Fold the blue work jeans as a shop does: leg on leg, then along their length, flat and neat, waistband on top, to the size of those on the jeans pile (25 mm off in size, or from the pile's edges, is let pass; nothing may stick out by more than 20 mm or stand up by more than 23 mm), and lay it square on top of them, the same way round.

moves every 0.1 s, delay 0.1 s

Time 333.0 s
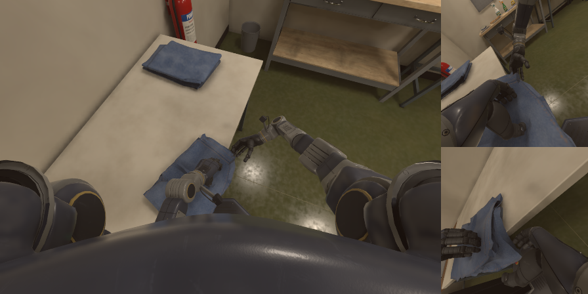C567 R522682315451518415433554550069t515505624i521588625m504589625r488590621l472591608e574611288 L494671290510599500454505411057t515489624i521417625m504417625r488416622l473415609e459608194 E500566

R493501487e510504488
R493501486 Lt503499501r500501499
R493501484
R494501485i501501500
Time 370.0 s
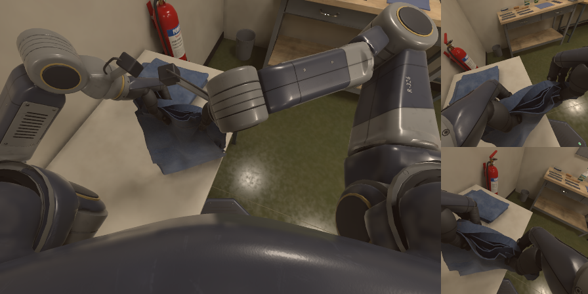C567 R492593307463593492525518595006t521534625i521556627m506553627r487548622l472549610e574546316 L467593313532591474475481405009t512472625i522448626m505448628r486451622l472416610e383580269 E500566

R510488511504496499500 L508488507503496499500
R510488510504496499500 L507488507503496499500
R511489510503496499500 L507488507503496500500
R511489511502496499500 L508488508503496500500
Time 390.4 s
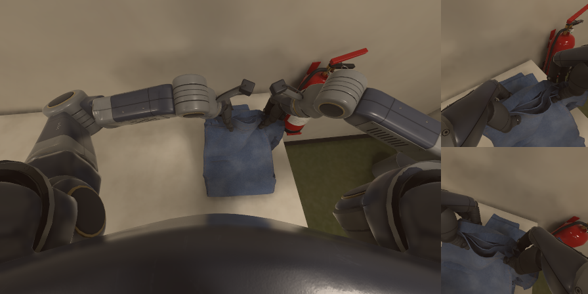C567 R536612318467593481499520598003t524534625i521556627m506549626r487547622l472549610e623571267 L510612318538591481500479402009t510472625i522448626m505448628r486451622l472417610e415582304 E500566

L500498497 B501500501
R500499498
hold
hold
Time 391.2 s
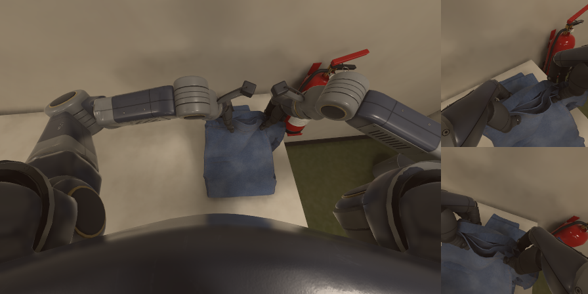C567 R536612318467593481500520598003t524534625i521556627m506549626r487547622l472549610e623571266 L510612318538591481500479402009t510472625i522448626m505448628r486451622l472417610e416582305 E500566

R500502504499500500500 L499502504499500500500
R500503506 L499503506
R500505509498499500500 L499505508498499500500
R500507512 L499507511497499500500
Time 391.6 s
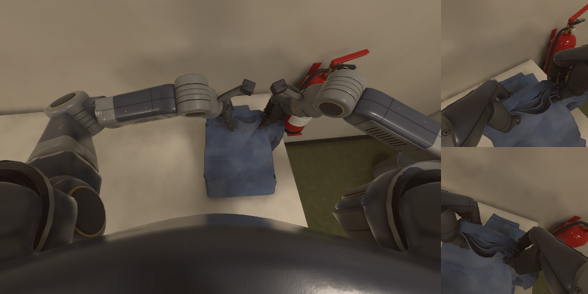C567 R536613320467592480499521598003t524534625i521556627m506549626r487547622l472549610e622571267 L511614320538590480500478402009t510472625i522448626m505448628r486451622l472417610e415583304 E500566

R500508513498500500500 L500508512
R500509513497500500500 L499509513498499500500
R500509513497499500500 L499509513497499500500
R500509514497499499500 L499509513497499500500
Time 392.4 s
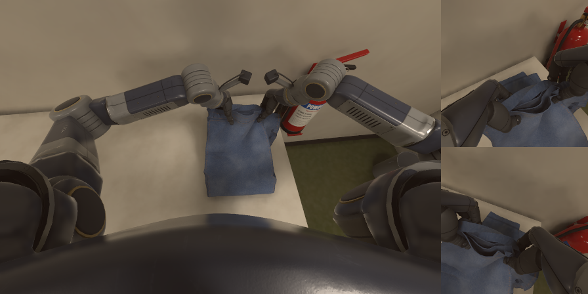C567 R537622332468590471498529596003t524534625i521556627m506549626r487547622l472549610e618574275 L511623331538589474502471404009t510472625i522448626m505448628r486451622l472417610e416585303 E500566

R500510513497499500500 L499510512498499500500e502502500
R500510513498500500500 L499511512498499500500e503502501
R500510513498500500500 L499511512497499500500
R500511512497500500500e493500512 L499511512497499500500
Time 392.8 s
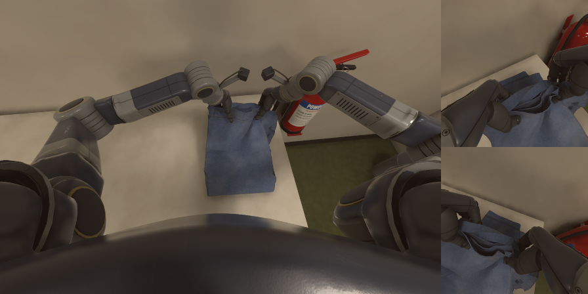C567 R537628338469589467496534594003t524534625i521556627m506549626r487547622l472549610e616576279 L511628337538587470503466406009t510472625i522449626m505448628r486451622l472417610e417586303 E500566

R500511512497500500500 L499511512497499499500
R500511512497500500500 L499511511497499499500
R500512512497500500500 L499511511497500500500
R500512512497500499500 L499512511497500500500
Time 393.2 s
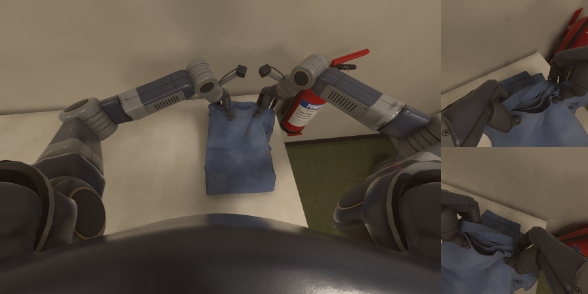C567 R537633343469587462496538592003t524534625i521556627m506549626r487547622l472549610e612576284 L511633342539585466504461408009t510472625i522449626m505448628r486451622l472417610e419588303 E500566

R500512511497500499500 L499512511497499500500
R500512511497500500500 L499512511497499500500
R500513511497500500500 L498512511497500500500
R499513511497500500500 L498513510497500500500e507499503
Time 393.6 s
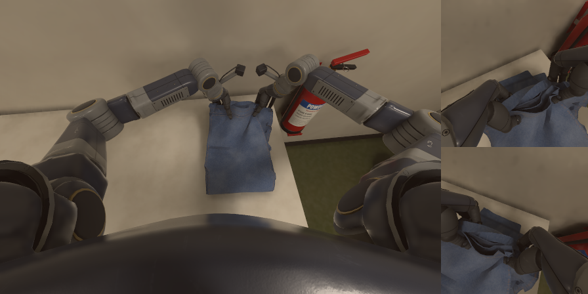C567 R537640349470585457495544590003t524534625i521556627m506549626r487547622l472549610e607579289 L511640348539583461504456410009t510472625i522449626m505448628r486451622l472417610e423589304 E500566

R499513511497501500500 L498513511497499500500
R499513511497501499500 L498512511496499500500
R499513510496500499500 L498513509496500500500
R499513509496500500500 L498513509497500500500
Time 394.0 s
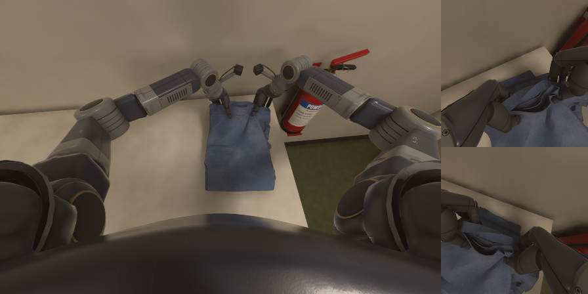C567 R537645353470583453496548588003t524534625i521556627m506549626r487547622l472549610e603581293 L511646352539581457504451413009t510472625i522449626m505448628r486451622l472417610e426589305 E500566

R499513509496500500500e485502512 L498512509496499500500
R499512508496500500500e485500513 L498511508496499500500
R499509506 L498509507498500499500
R499507505498501499500 L498507505498500500500
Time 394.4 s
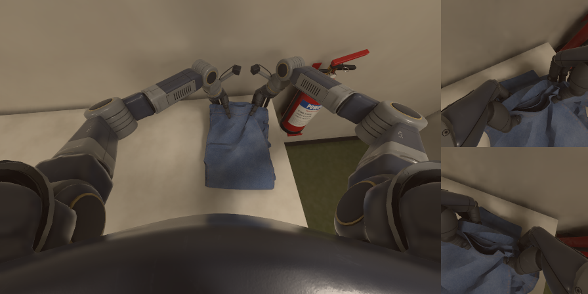C567 R536652357470580447495554584003t524534625i521556627m506549625r487547622l472549610e597582297 L511652356540578452504446416009t510472625i522449626m505448628r486451622l472417610e431590306 E500566

R499505503 L498503503
R499503502499500500500 L498501502500500500500
hold
L499499500
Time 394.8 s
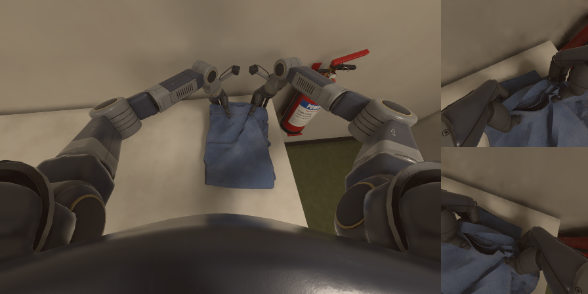C567 R536654359470578446496556583003t524534625i521556627m506549625r487547622l472549610e594583299 L510654358540577450504444417009t510472625i522448626m505448628r486451622l472417610e433591307 E500566

L499499500
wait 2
R500498498 L499497499
R500496497501500500500 L499495498
R500493496502500500500 L499492496502499500500
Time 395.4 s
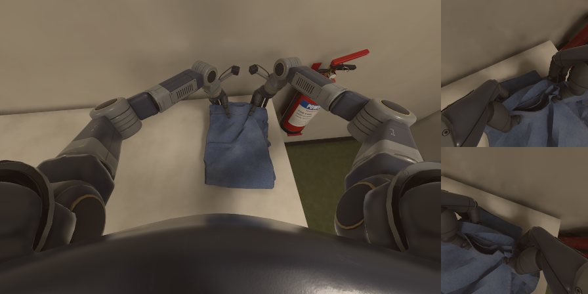C567 R536654359470578446496556583003t524534625i521556627m506549625r487547622l472549610e594583299 L510654358540577450504444417009t510472625i522449626m505448628r486451622l472417610e433591307 E500566

R500491494502500500500 L499489493
R501488491503500500500 L500486491503499500500
R501485489503499500500 L500484489504499501500e489495500
R501482487503499500500 L500482487504499501500
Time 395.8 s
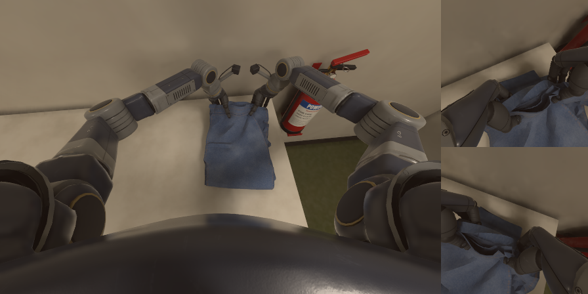C567 R536650356470581449495552585003t524534625i521556627m506549625r487547622l472549610e600581295 L511650355541579454505448415009t510472625i522449626m505448628r486451622l472417610e428590305 E500566

R502481486504499500500 L500481486504499500500
R502481486504499500500e513492491 L500480485504499500500
R501482486504499500500e512491492 L500480484503499500500
R501481485503499500500 L500480484503499500500
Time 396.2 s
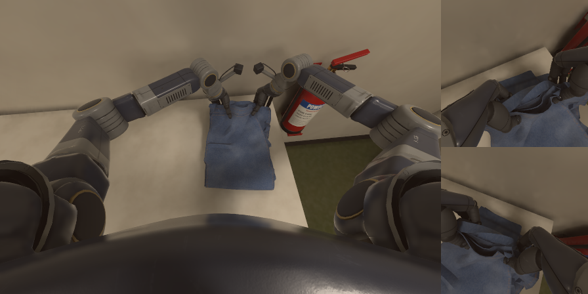C567 R537643352471583453494547588003t524534625i521556627m506549625r487547622l472549610e605579292 L511643350541582459507453412009t510472625i522449626m505448628r486451622l472417610e424589305 E500566

R502480484503499500500 L500480484503499500500
R502480485503499500500 L501479484503499500500
R502480485503499500500 L501479484503499501500e495493502
R502480484504499500500 L501480483504499501500e495492502
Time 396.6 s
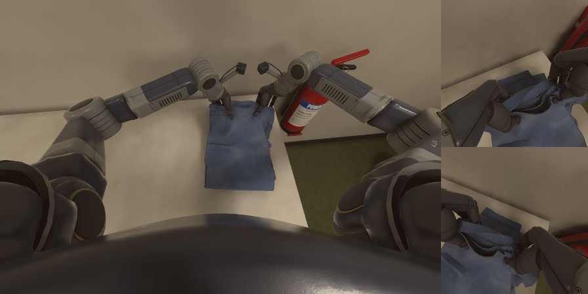C567 R538634345471586457493542590003t524534625i521556627m506549625r487547622l472549610e610576287 L512634343541584464508457410009t510472625i522449626m505448628r486451622l472417610e421588304 E500566

R501480483504499500500 L501480482504499500500e496494501
R501480483503499500500 L501480483503499500500e498494502
R502481483503499500500 L501480483503499500500e498494502
R502481484503499500500 L501480482503499500500e499494503
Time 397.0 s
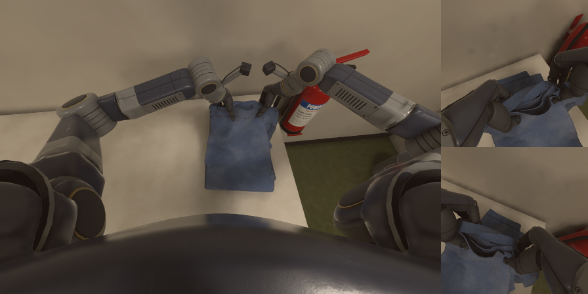C567 R538625338471588463491536593003t524534625i521556627m506549626r487547622l472549610e616573280 L513625336541586470510463408009t510472625i522449626m505448628r486451622l472417610e419584305 E500566

R502481483503499500500 L501480482503499500500
R502480481503499500500 L502480480503499500500
R502479479503499500500e509491486 L502479478503499500500
R502478479503499501500e509490485 L503478477503499501500
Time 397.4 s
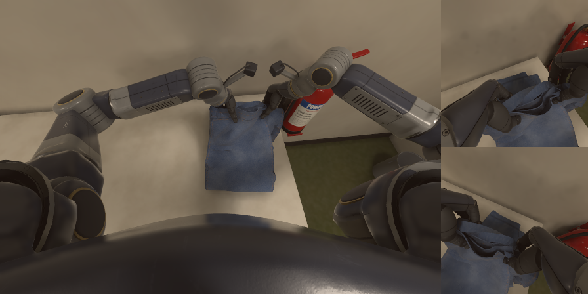C567 R539618331471590466490532594003t524534625i521556627m506549626r487547622l472549610e619571275 L514618329541588475511468406009t510472625i522448626m505448628r486451622l472417610e419582306 E500566

R502479479503499501500 L503478477503499501500
R502482481503499500500 L502481479503499500500
R502484484502498500500 L501484483503499500500
R501488488502498500500 L501488488503499500500
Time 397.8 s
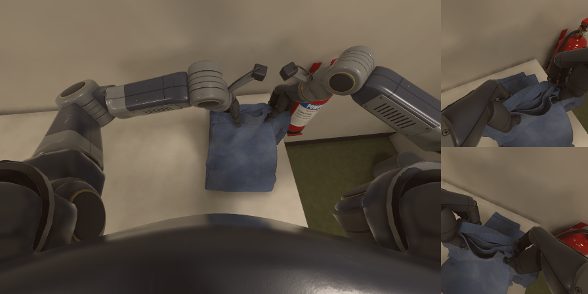C567 R541609323471591471488527596003t524534625i521556627m506549626r487547622l472549610e623567268 L515609320541589480513473405009t510472625i522448626m505448628r486451622l472417610e423579309 E500566

R501492493502499500500 L501492492
R502495497 L501495496501500500500
R502497500501500500500 L502497499
R503498502 L503497501e504496502
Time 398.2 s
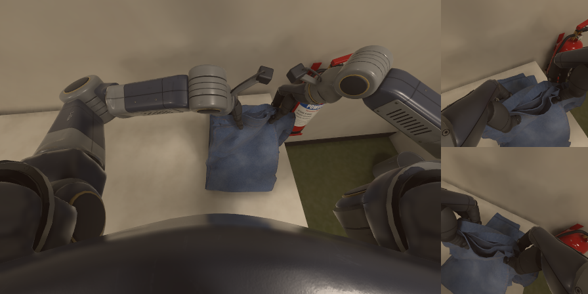C567 R542606320471592473487525596003t525534625i521556627m506549626r487547622l472549610e624567264 L516606317540590483514476404009t510472625i522448626m505448628r486451622l472417610e426577311 E500566

R504498503500499500500 L504497502500499500500e504495503
R504498503 L504498503e504495503
R503498503 L503499503e503499501
R502498502 L501499501e501500500
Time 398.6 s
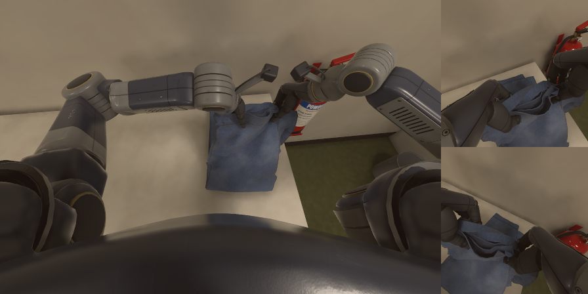C567 R544606322471592473486524596003t525534625i521556627m506549626r487547622l472549610e624567263 L518605318540590483515476404009t510472625i522449626m505448628r486451622l472417610e428576312 E500566

R501499501 L500499500
R500499500
hold
hold
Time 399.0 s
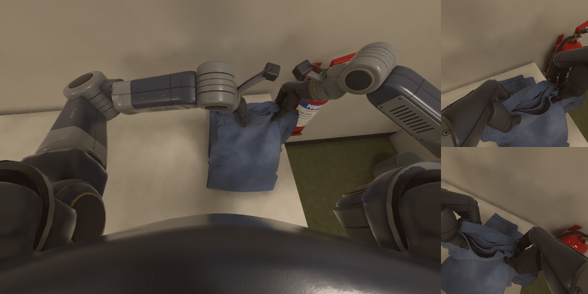C567 R544606322471592473486524596003t525534625i521556627m506549626r487547622l472549610e624567263 L519606319540590483515476404009t510472625i522448626m505448628r486451622l472417610e428576312 E500566

hold
hold
hold
hold
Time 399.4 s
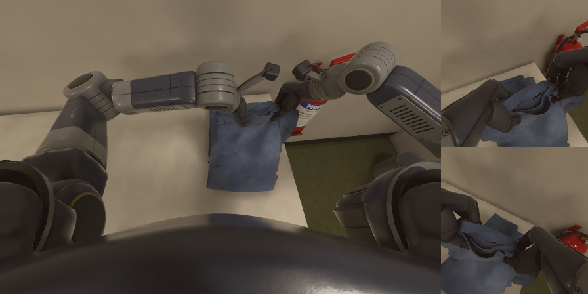C567 R544606322471592473486524596003t525534625i521556627m506549626r487547622l472549610e624567263 L519606319540590483515476404009t510472625i522448626m505448628r486451622l472417610e428576312 E500566

hold
hold
hold
R499498500 L499498500
R499499501 L498498502
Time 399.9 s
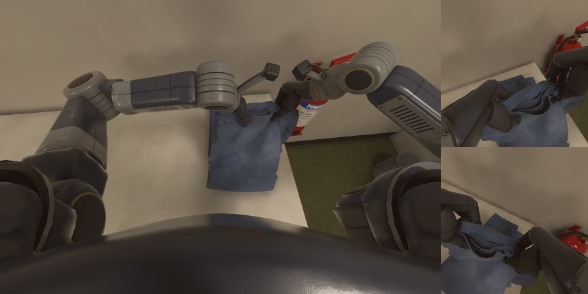C567 R544606323471592473486524596003t525534625i521556627m506549626r487547622l472549610e624567263 L519606319540590483515476404009t510472625i522449626m505448628r486451622l472417610e428576312 E500566

R499499503 L498499504
R498500505499500500500 L498500505
R498500508 L497501507499500500500
R498501509 L497501509
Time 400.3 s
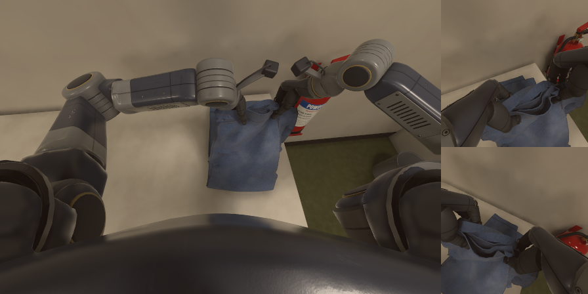C567 R544606325471592472486525596003t525534625i521556627m506549626r487547622l472549610e624567265 L519606321540590483515475404009t510472625i522449626m505448628r486451622l472417610e427576312 E500566

R498502510499500499500 L497502510
R497504511 L496504510499500499500
R497505512499500500500e496499512 L496505511
R498505512499501500500e496499511 L496505511499500500500
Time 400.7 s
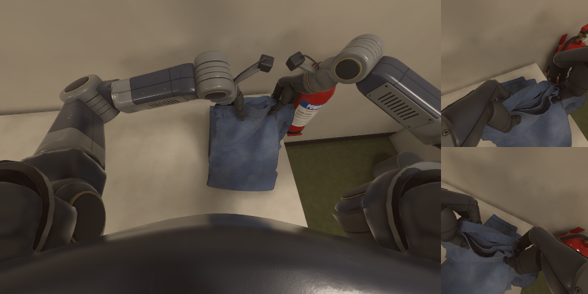C567 R543608330472591470486527595003t525534625i521556627m506549626r487547622l472549610e622567270 L518608326541589481514473405009t510472625i522448626m505448628r486451622l472417610e425577311 E500566

R498505511499501499500e495500512 L496506511499500500500
R497507511498501499500e494503513 L495507511498500500500
R495509511e494502513 L494509511498500500500
R494511510498500500500 L493511511498500499500
